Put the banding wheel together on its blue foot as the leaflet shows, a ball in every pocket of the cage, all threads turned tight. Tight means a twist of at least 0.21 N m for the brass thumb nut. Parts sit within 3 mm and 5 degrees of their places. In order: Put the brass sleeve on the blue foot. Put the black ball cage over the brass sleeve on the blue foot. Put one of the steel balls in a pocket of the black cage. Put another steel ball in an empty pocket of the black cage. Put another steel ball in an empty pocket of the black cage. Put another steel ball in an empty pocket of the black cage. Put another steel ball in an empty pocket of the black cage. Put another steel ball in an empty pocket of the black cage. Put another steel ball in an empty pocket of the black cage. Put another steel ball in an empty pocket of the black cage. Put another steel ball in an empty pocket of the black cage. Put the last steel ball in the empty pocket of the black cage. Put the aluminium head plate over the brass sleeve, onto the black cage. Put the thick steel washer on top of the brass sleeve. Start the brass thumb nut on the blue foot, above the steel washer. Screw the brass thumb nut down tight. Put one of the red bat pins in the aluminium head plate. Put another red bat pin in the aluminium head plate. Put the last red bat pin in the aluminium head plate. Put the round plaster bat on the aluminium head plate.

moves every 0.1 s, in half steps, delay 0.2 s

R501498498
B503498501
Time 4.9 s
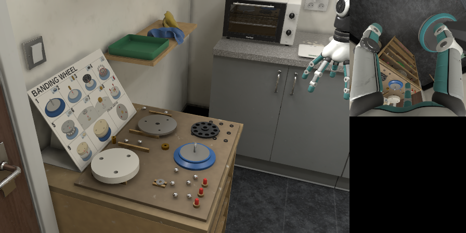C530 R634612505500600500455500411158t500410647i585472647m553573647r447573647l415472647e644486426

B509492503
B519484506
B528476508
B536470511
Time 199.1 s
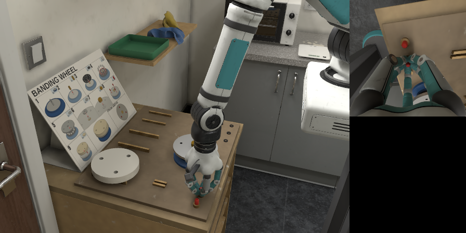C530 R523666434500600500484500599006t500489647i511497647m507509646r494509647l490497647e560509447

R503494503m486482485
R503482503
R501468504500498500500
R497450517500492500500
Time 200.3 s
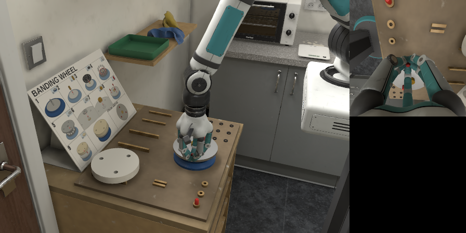C530 R517651458500600499463501593006t500489647i511497647m507509646r494509647l490497647e566499463

R479500588501480501500
R485508564501486501500m487482486l523506484
R492516537500492500500
R497512517501496499500
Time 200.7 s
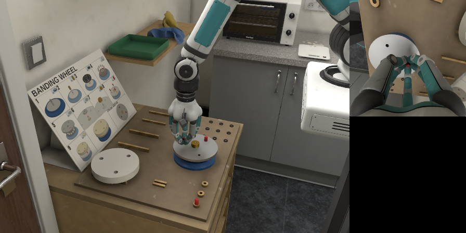C530 R511651479500600499448501586006t500489647i511497647m507509646r494509647l490497647e564501475

hold
R503498500501500501500
hold
hold
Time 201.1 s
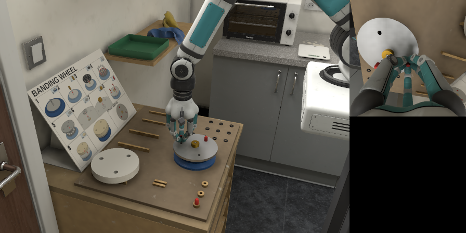C530 R510654484501600500445501583006t500489647i511496647m507509646r494509647l490497647e562504477

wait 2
R503500500
R504502499
R503504500
R503506500
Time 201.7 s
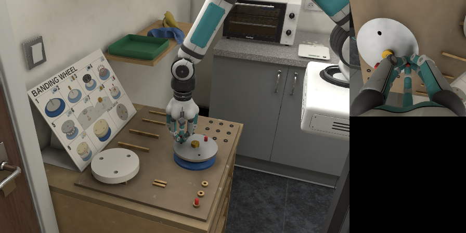C530 R510654484500600500445500583006t500489647i511496647m507509646r494509647l490497647e562504477

R501506501
R501506501t501517490r512481485l524505483
R503504500
R504504501
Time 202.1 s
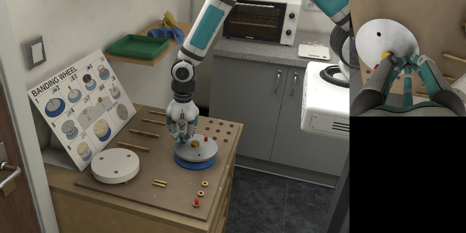C530 R510656484500600500445500583006t500489647i511496647m507509646r494509647l490497647e561505477

hold
hold
hold
hold
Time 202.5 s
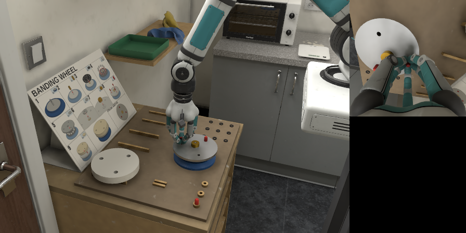C530 R510656484500600500445500583006t500489647i511497647m507509646r494509647l490497647e561505477

hold
hold
R504502501
R504498501
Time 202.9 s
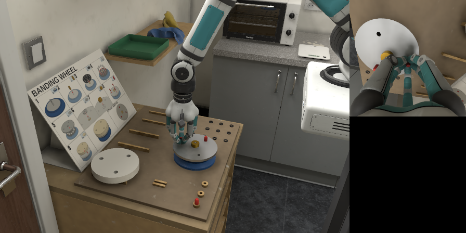C530 R510656484500600500445500583006t500489647i511497647m507509646r494509647l490497647e560505477

R504494501
R503492500
R503492500
hold
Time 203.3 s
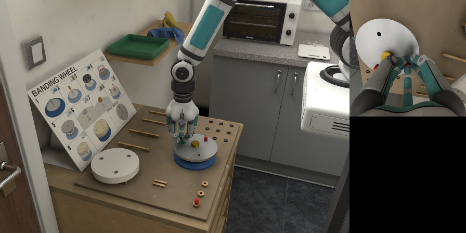C530 R510655484500600500445500583006t500489647i511497647m507509646r494509647l490497647e561505477

hold
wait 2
R503500503
hold
R501502501
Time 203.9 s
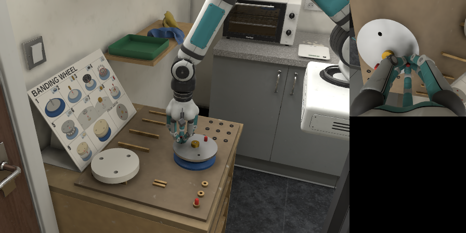C530 R510655484500600500445500583006t500489647i511497647m507509646r494509647l490497647e561504477

R501506501
R503508500
R503506500
hold
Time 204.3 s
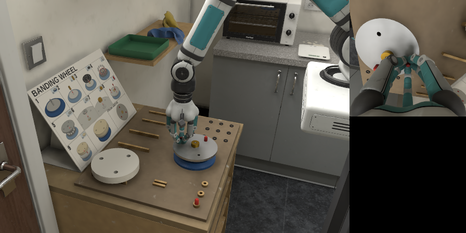C530 R510656484500600500445500584006t500489647i511497647m507509646r494509647l490497647e560505477

hold
R503498503
hold
hold
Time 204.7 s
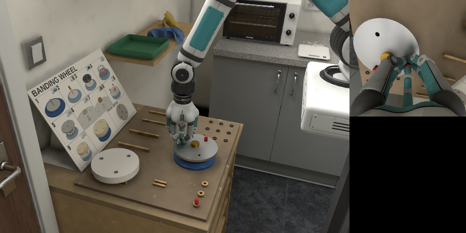C530 R510657484500600500445500583006t500489647i511497647m507509646r494509647l490497647e560505477

hold
hold
Rt501509495i487504492m493491493r506490493l513503492
R501500501t500501500i499500500m500499500r500499500l501500500
Rt500499500i501500500m500501500r500501500l499500500
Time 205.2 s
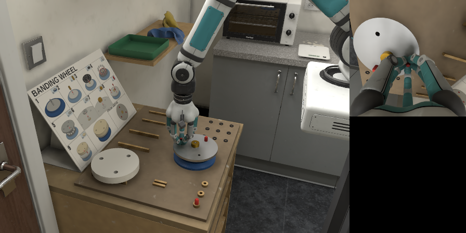C530 R510657484500600500445500584006t500489647i511497647m507509646r494509647l490497647e560505477

hold
Rt500499499i500500499m500500499r500500499l499500499
Ri501500499m500500499r499500499
Rt500495499i505498499m503503499r497503499l495498499
